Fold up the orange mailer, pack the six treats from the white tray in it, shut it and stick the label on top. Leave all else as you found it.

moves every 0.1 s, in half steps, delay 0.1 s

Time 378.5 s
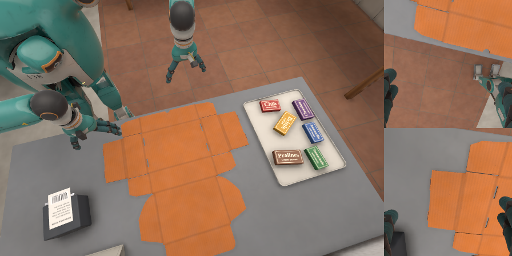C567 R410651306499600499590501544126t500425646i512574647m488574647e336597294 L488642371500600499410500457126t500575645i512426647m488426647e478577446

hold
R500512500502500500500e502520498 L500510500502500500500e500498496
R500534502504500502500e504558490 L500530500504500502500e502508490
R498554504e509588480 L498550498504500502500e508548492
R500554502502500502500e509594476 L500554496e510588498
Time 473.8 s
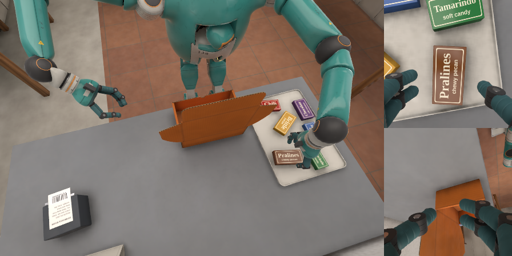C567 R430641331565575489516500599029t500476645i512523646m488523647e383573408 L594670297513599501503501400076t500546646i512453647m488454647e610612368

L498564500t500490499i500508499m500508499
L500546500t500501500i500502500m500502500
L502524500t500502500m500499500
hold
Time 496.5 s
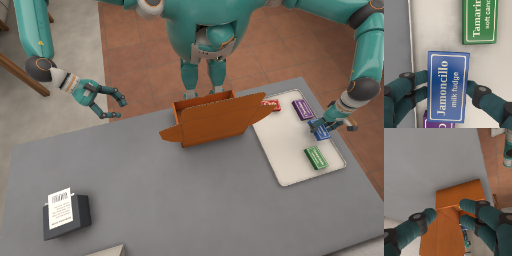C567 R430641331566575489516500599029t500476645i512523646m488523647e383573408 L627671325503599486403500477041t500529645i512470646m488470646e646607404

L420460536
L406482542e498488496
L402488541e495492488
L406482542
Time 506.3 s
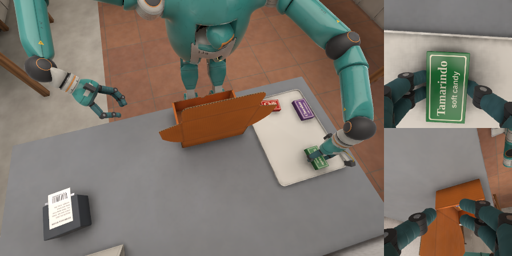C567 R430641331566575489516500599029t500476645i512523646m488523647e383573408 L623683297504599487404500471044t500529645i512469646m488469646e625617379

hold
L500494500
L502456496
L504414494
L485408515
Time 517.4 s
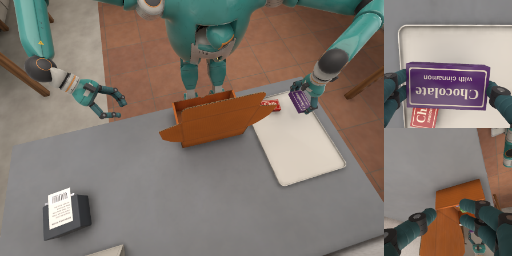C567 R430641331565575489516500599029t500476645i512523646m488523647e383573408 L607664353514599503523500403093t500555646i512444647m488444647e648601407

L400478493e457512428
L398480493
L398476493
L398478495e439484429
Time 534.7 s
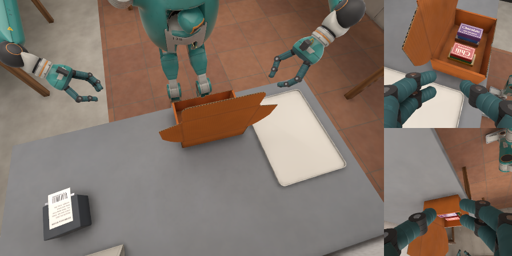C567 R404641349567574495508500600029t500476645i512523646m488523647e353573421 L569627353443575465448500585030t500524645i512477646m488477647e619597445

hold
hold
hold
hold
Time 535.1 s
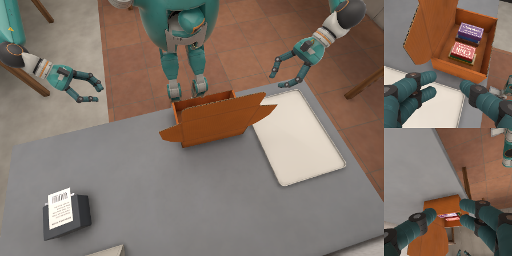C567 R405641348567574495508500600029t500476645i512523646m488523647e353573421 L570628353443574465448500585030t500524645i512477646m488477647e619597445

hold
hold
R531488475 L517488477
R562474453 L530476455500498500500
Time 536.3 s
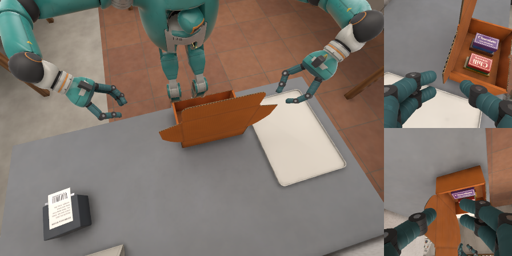C567 R437628324567574495507500600029t500476645i512523646m488523647e361590394 L571623334444575464447500585030t500524645i512477646m488477647e611599427

R575474446500498500500e561510431
R575478448
R577492450
R572498453
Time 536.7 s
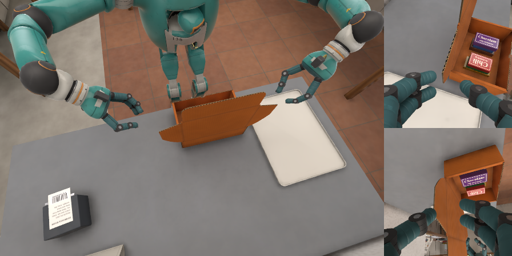C567 R454623312567575496506500600029t500476645i512523646m488523647e374593378 L571624334444574464446500584030t500524645i512477646m488477647e611600427

R545504472
hold
R500500500
hold
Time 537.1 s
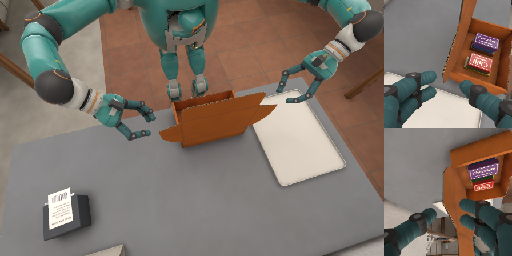C567 R462623307566575496506500600029t500476645i512523646m488523647e384594371 L571623334444574464446500584030t500524645i512477646m488477647e611599427

R502506500 L498504498
R522526497 L483526487
R542546496t500504500i500496500m500496500 L465548476t500496500i500504500m500504500
R546552496m500495500 L461552474t500495500m500505500
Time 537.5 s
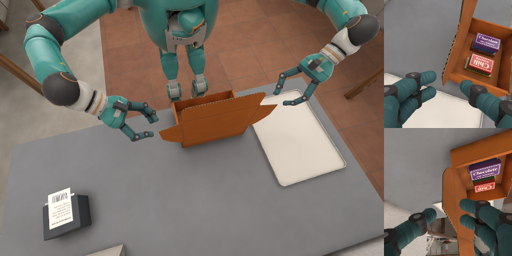C567 R465627307566575496506500600029t500476645i512523646m488523647e384595370 L569627333443574464447500585030t500524645i512477646m488477647e611601426

R540542496t500501500i500499500m500498500 L467542478t500498500i500501500m500501500
R524524499t500504499i500496499m500496499 L483524489t500496499i500502499m500503499
Rt500501500i500499500m500499500 L494508498t500499500i500502500m500501500
R500500500t500504499i500497499m500497499 Lt500497499m500503499
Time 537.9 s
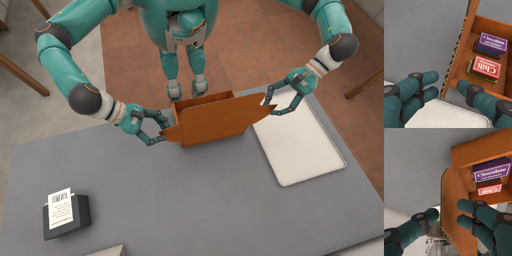C567 R472634306567575496506500600021t500481645i512519646m488518646e388599368 L563634329444574464446500584021t500519645i512481646m488481646e608605422

Rt500502501i500498501m500498501 L500500500t500498501m500502501
Rt500503501i500496501m500496501 Lt500496500i500504500m500504500
Rt500503501m500496501 Lt500496500m500504500
Rt500505500i500495500m500494500 Lt500495500i500504500m500505500
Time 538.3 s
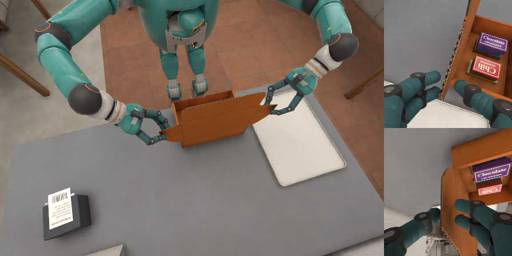C567 R472634306567575496506500600015t500483646i512516647m488516647e388599368 L563635329444574464446500584015t500516645i512483646m488484647e608605422

Rt500505500i500494500m500493500 Lt500496500i500504500m500505500
Rt500505500i500494500m500493500 Lt500496500i500504500m500505500
Rt500505500i500494500m500496500 Lt500496500i500504500m500501500
Rt500501500i500494500m500499499 Lt500496500i500504500
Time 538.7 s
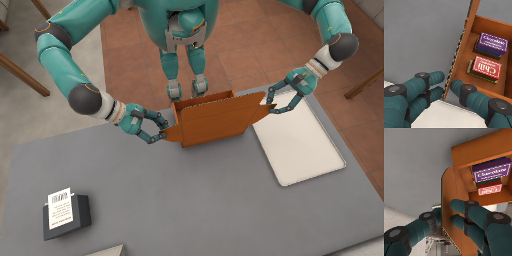C567 R472634306567575496506500600004t500488646i512510647m488510648e388599368 L563634329444574464446500584005t500511645i512488646m488489647e608605422

Rt500503499i500498499m500495498 Lt500496500i500504500
Rt500506497i500497498m500492497 Lt500501500i500504500
Rt500509496i500496497m500490496 Lt500501500i500504500m500500499
Rt500509496m500490496 Lt500499499i500500499m500502499
Rt500509496m500489496 Lt500495498i500502498m500505498
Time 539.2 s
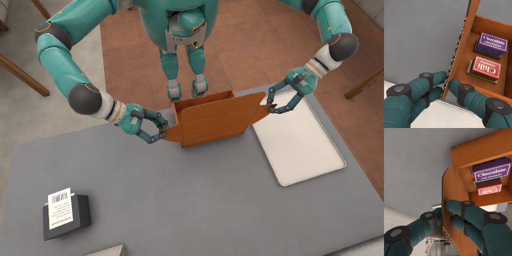C567 R472634306567575496506500600000t500490646i512505646m488510648e388599368 L563634329444574464446500584002t500509646i512492647m488487647e608605422

R500500500 Lt500493497i500503498m500506498
Li500504499
Rm500490496
hold
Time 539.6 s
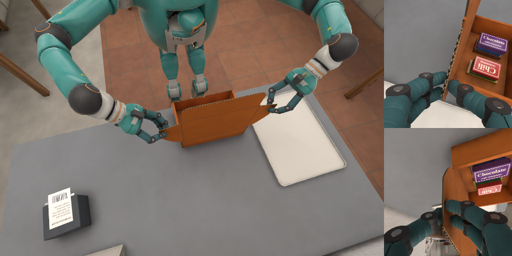C567 R472634306567574496506500600000t500490645i512505645m488509647e388600368 L563634329444574464446500584000t500507645i512492646m488488646e608605422

Li500504498
Lt500494498m500506498
R500500504500504500500 L500500504500498500500
R499500522500516500500 L491500522500486500500i500504498e520488533
R498500544500528498500 L480502539500472502500i500505498e533480558
R503502556500534498500 L470504549498466502500
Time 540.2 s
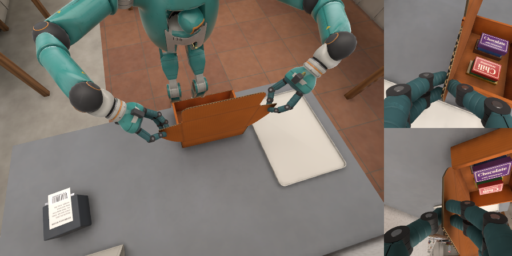C567 R472634308566575492511500599000t500490645i512505645m488509647e385599370 L562635330445574462443500582000t500507645i512492646m488488646e610604425

R511506559498536498500 L462506548498466502500t500494497m500507497
R523508557498534496500 L454508542498466502500t500494497i500506498m500508497
R529508555500534496500 L450510536498466504500i500508497
R536510548500534496500i500495498m500495498 L447510527498466504500i500507498m500504499
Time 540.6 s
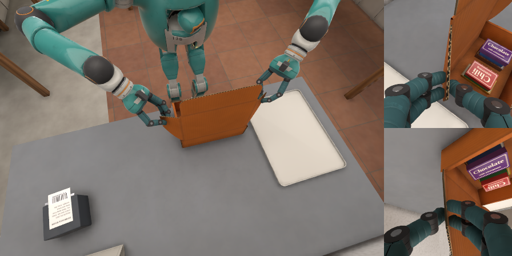C567 R473635320563573474537501593000t500491645i512506645m488506646e375593378 L556635340457573447423501564000t500506645i512490646m488490646e616599437

R542510540498534496500i500492497 L447512517498466502500t500493497
R544512534498532496500 L445514511498468502500m500501500
R543516530498530496500t500507497i500491496m500498499e533506474 L445518509498470502500
R532526534496526496500 L449528516494476502500t500493497i500512496m500502499
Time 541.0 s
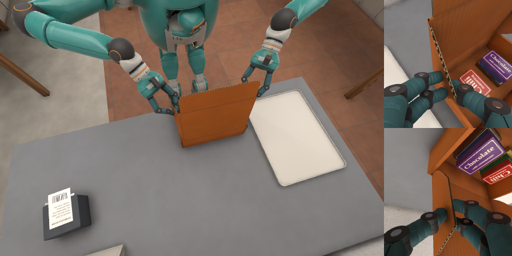C567 R480637329556571458559500580000t500491645i512511648m488504646e376592377 L546637345471571436409500541001t500508646i512486647m488493645e615598436

R522538539492518494500i500488495m500500501 L457540524492484504500
R510550541492508492500 L466550530490494506500t500491496
R502556536492500492500 L476556531490502506500
R499560530494494492500t500505499i500485493m500495497 L485558525492506504500
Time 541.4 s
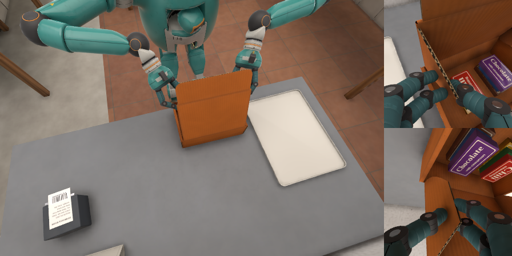C567 R483643337552566446572501570001t500491644i512514649m488504647e378597374 L539644351480566427404501526005t500508646i512479649m488493645e614605433

R499560526494492494500e483560513 L489558521492508504500
R497558520494494496500e483566515 L491556518492510504500
R495554516496494496500t500506499m500498499e483562519 L493552516494510504500
R498536508 L496534508
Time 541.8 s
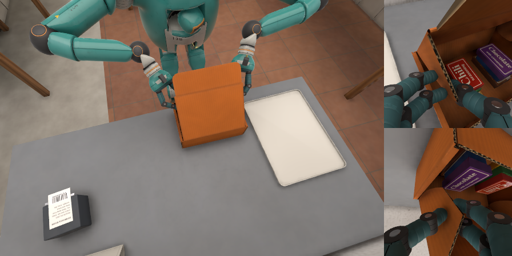C567 R481655343557560444570500571001t500491644i512514649m488503645e374609378 L538655357477560423404500528004t500507645i512479649m488492645e616614438

hold
hold
Rt500504499i500489495m500498499 Lt500494497i500514497
Rt500501500i500496499m500499500 Lt500498499i500505499m500501500
Rt500499500i500501500m500501500 Lt500501500i500499500m500499500
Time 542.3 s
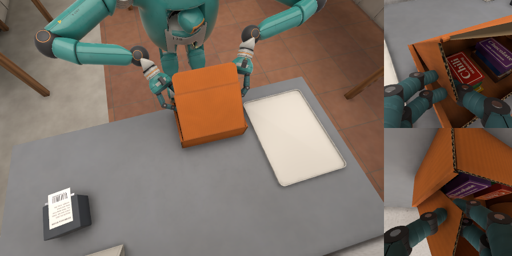C567 R481659344559558444569500572001t500490645i512514649m488503645e372613379 L538659358476558422405500530004t500507645i512480649m488492645e616617440

Rt500498500i500502500m500502500 Lt500502500i500498500m500498500
Rt500497500i500503499m500504500 Lt500503500i500497500m500496500
Rt500496500i500504499m500505500 Lt500504500i500496500m500496500
Rt500494500i500503498m500509500 Lt500507500i500499499m500494501
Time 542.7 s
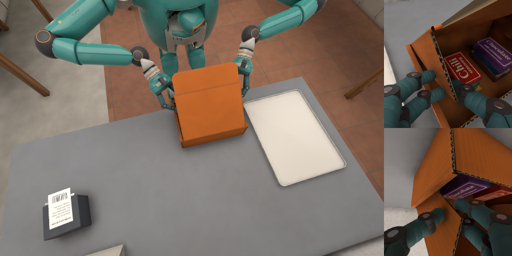C567 R481659344559559445569500573007t500487645i512517649m488506646e373613379 L537659358475558423405500531011t500510646i512475649m488489645e616617440

Rt500494501i500500499m500508501 Lt500506500i500503498m500496501
Rt500494501i500498499m500506501 Li500505498
Rm500504501 Li500506498
R496500502500496500500 L500500504500504500500i500506498
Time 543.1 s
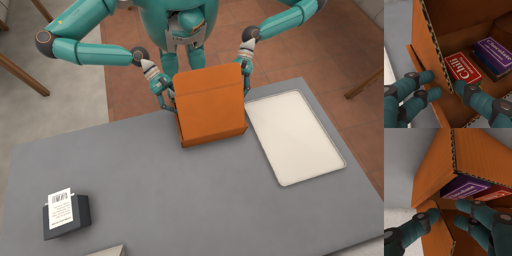C567 R481659344559559445569500573019t500480646i512517647m488514646e373614379 L537659358475559423405500531020t500517646i512475648m488485646e616617440

R479496511500484500500e467484528 L511496521500516500500i500507498
R459490524500470500500t500494500i500505500m500506500e443462553 L524490539500528498500t500506500i500501498m500494500
R443482525500464500500t500492500i500506500m500507500 L538482548500534498500t500512500i500491499m500487501
R435476517500466500500t500498500 L546478544502534500500m500488500
